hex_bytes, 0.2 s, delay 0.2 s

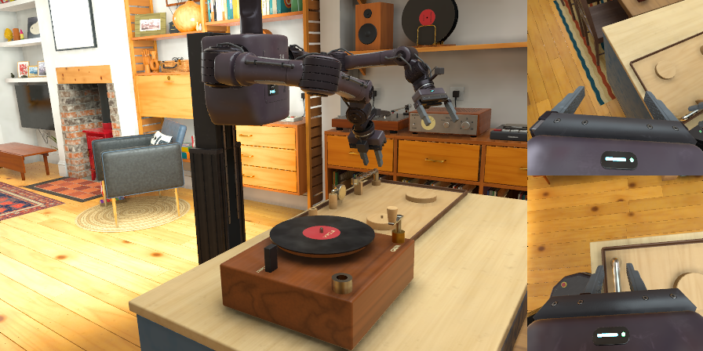R 350 350 1521, 31 87 39, 79 0 -62, 40. L 603 232 1603, 24 76 -60, -93 0 -38, 110. Base. Camera 1202, -1 24 97, 100 5 0

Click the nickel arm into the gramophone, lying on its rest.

806811803800800800A1C800800800800800800000800800800
